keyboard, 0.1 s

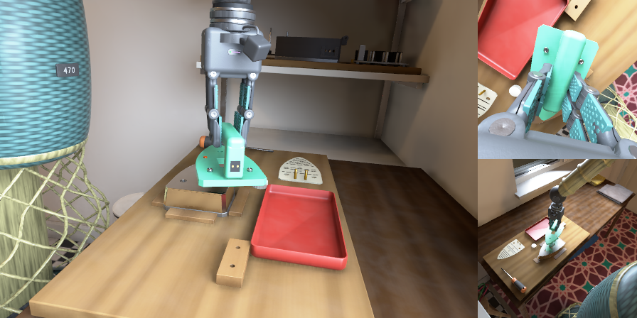R -11 120 501, 0 100 0, -98 0 -20, 25. Camera 280, 2 31 95, 100 -5 0

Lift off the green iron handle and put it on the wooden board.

> d9 f1 s16 q5 x25
